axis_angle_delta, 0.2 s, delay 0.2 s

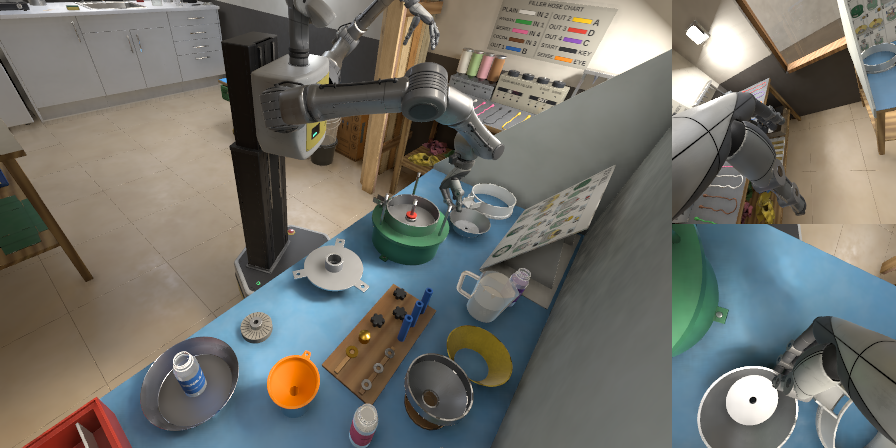R 663 -64 828, 48 -47 -74, -53 52 -67, 0, tips 17 43 134, 24 57 135, 7 56 135, -11 44 66. L 385 555 1197, 0 0 -100, -100 0 0, 104, tips 9 10 133, 25 -112 135, 7 -113 135, -11 -113 131. Base. Camera 473 -1026 1464, -18 74 -65, 95 29 7

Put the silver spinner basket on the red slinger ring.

right position: 0.0 0.1 3.4; rotation: -0.70 -0.70 -0.10 0.1; thumb: 0.2 2.0 -0.8; index: -0.2 -0.9 -0.4; middle: -0.1 -1.0 -0.6; ring: 0.0 0.1 -0.5
left position: 0.0 0.0 0.0; rotation: 0.58 -0.81 -0.06 0.1
base: 0.0 0.0 0.0
